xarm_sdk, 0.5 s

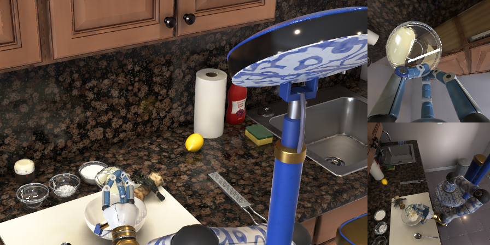R 450 258 218, 80 -29 52, -33 50 80, 4, tips 0 -8 145, -8 8 142, -10 -2 146. Camera -767 849 1100, 74 -48 -47, -53 -85 3
arm.set_servo_cartesian([449.8, 258.0, 218.4, 56.7, 17.8, 58.5])
arm.set_gripper_position(26)
arm.move_thumb(0.0, -7.9, 144.5)
arm.move_index(-8.5, 8.4, 142.3)
arm.move_middle(-10.5, -1.7, 146.4)

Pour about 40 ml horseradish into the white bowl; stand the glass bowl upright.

arm.set_servo_cartesian([449.8, 257.9, 218.7, 56.6, 17.8, 58.5])
arm.set_gripper_position(153)
arm.move_thumb(-4.0, 5.2, 136.6)
arm.move_index(-23.8, -14.4, 122.0)
arm.move_middle(29.4, -2.8, 117.4)
